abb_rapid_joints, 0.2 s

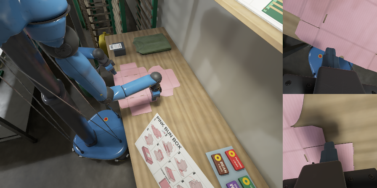R joints -4 6 85 0 -91 13, 473 -191 66, 0 0 -100, -17 -99 0, 0. L joints -38 -31 126 -13 -80 43, 286 121 124, 34 2 -94, 8 -100 0, 0. Torso joints 830. Base. Camera 148 -725 970, 23 54 -81, 91 -41 -1
T_ROB_R: MoveAbsJ [-3.6,6.3,85.2,0.0,-91.5,13.2], vmax, fine, tool0;
T_ROB_R: g_MoveTo 0.0;
T_ROB_L: MoveAbsJ [-37.5,-30.9,125.6,-13.3,-79.7,42.7], vmax, fine, tool0;
T_ROB_L: g_MoveTo 0.0;
Set_torso [830.3];
Set_base [0.0,0.0,0.0];

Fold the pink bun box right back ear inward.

T_ROB_R: g_MoveTo 0.1;
